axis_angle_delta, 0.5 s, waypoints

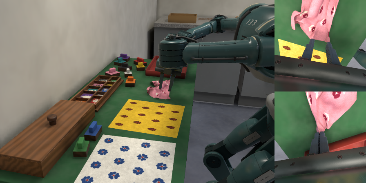R 407 -257 29, 20 1 -98, 98 0 20, 2. L 416 -34 54, 13 0 -99, -99 0 -13, 31. Base. Camera 279 1020 490, 22 -89 -40, -97 -24 0

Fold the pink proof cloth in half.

right gripper: 0.0
left position: 4.7 -0.8 2.1; rotation: -0.04 1.00 0.01 5.5; gripper: 3.5
base: 0.0 0.0 0.0
